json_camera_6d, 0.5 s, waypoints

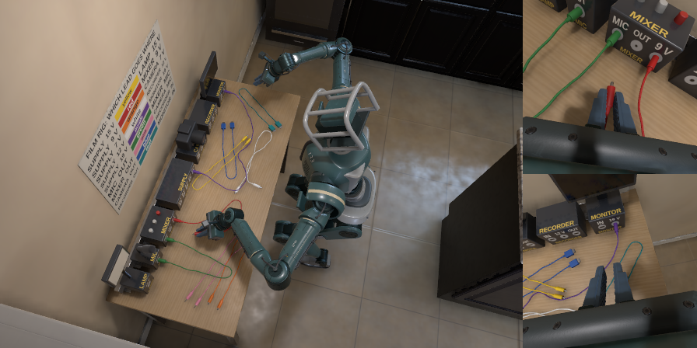R -21 -426 1843, -60 22 77, 26 -86 45, 12. L -255 244 1660, -72 39 57, -13 -89 44, 11. Base. Camera 2429, 2 -45 -89
{"right": {"position": [-0.021, -0.426, 1.843], "rotation": [-0.754, -0.469, -0.460, 0.261, -0.856, 0.446], "gripper": 0.012}, "left": {"position": [-0.255, 0.244, 1.660], "rotation": [-0.680, -0.242, -0.692, -0.131, -0.888, 0.440], "gripper": 0.011}, "base": [0.000, 0.000, 0.000]}

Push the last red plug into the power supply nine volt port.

{"right": {"position": [-0.021, -0.426, 1.843], "rotation": [-0.754, -0.469, -0.459, 0.261, -0.856, 0.446], "gripper": 0.012}, "left": {"position": [-0.251, 0.131, 1.691], "rotation": [-0.679, -0.421, -0.601, 0.153, -0.882, 0.445], "gripper": 0.000}, "base": [0.001, -0.001, 0.000]}
